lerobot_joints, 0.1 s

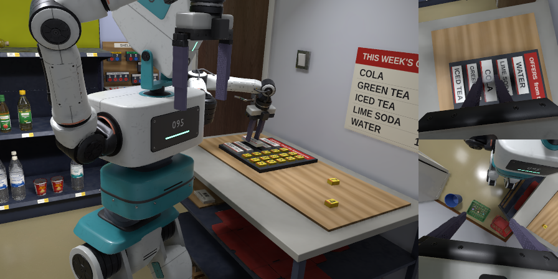R joints 164 22 -123 78 153 -110 46, 340 -153 424, 0 0 -100, 0 100 0, 128. L joints 79 135 -84 101 -98 96 120, 15 691 67, -27 13 -96, 43 90 0, 35. Torso joints 341. Base. Camera 784 -757 584, -54 78 -31, 81 58 5
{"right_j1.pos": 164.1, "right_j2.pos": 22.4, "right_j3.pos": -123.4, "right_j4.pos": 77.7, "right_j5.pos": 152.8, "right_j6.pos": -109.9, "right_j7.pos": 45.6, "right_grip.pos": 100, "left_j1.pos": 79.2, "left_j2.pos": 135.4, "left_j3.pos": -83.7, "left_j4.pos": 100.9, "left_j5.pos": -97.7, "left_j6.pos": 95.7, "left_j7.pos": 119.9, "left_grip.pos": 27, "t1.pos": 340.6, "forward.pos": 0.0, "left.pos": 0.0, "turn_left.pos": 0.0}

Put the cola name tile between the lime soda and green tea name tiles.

{"right_j1.pos": 164.1, "right_j2.pos": 22.4, "right_j3.pos": -123.4, "right_j4.pos": 77.7, "right_j5.pos": 152.8, "right_j6.pos": -109.9, "right_j7.pos": 45.6, "right_grip.pos": 100, "left_j1.pos": 79.4, "left_j2.pos": 135.5, "left_j3.pos": -84.2, "left_j4.pos": 100.8, "left_j5.pos": -97.7, "left_j6.pos": 95.5, "left_j7.pos": 120.2, "left_grip.pos": 0, "t1.pos": 340.5, "forward.pos": -0.1, "left.pos": 0.0, "turn_left.pos": 0.0}
